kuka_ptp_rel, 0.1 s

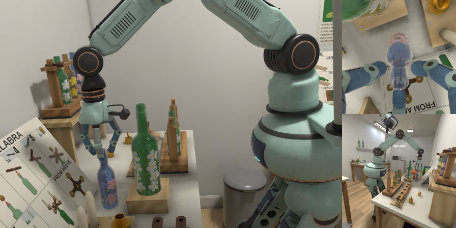R joints -17 40 83 -3 50 -22, 541 170 181, 0 0 -100, 76 65 0, 37, tips 0 -26 147, 23 13 147, -23 14 147. Torso joints 290. Base. Camera 299 873 507, 6 -95 -31, -100 -4 -6

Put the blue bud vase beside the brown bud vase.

PTP_REL {A1 -0.09, A2 0.05, A3 0.00, A4 -0.02, A5 -0.04, A6 0.11}
GRIP(36.3)
